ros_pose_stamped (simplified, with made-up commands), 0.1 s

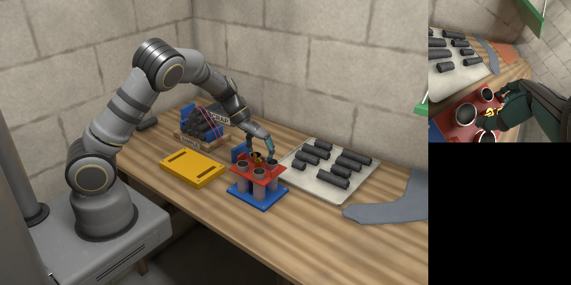R 512 -105 144, -1 0 -100, 16 -99 0, 55, tips 26 6 105, 20 75 105, 1 72 104. Base. Camera -207 -664 734, 60 62 -51, 69 -72 -6
pose: {position: {x: 0.5116, y: -0.1050, z: 0.1435}, orientation: {x: -0.997, y: -0.080, z: 0.003, w: 0.001}}
gripper: {position: 0.0553}
thumb: {thumb_x: 0.0256, thumb_y: 0.0057, thumb_z: 0.1045}
index: {index_x: 0.0200, index_y: 0.0749, index_z: 0.1054}
middle: {middle_x: 0.0010, middle_y: 0.0722, middle_z: 0.1043}
base: {forward: 0.0000, left: 0.0000, turn_left: 0.000}

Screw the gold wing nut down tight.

pose: {position: {x: 0.5118, y: -0.1096, z: 0.1822}, orientation: {x: -0.997, y: -0.082, z: 0.003, w: 0.001}}
gripper: {position: 0.0615}
thumb: {thumb_x: 0.0156, thumb_y: 0.0027, thumb_z: 0.1045}
index: {index_x: 0.0200, index_y: 0.0756, index_z: 0.1053}
middle: {middle_x: 0.0050, middle_y: 0.0762, middle_z: 0.1053}
base: {forward: 0.0002, left: 0.0000, turn_left: 0.000}
